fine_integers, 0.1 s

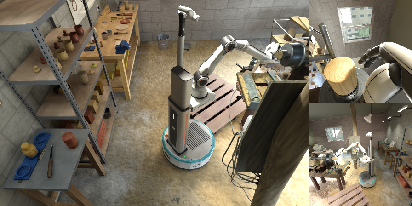R 837 -187 354, 83 -26 -50, 52 69 50, 118, tips 22 -3 176, 34 136 178, 9 136 178, -14 57 94, -30 56 85. Base. Camera -950 -908 1387, 34 60 -72, 84 -54 -5
83722,-18681,35430,9290,18778,1846,11816,2158,-332,17642,3403,13607,17825,875,13621,17842,-1377,5738,9366,-2994,5572,8466,0,0,0

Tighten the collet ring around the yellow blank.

85815,-19312,34785,8875,20193,1054,11846,2164,-367,17647,3402,13625,17822,874,13638,17842,-1384,5749,9329,-3022,5554,8389,4,-5,-5
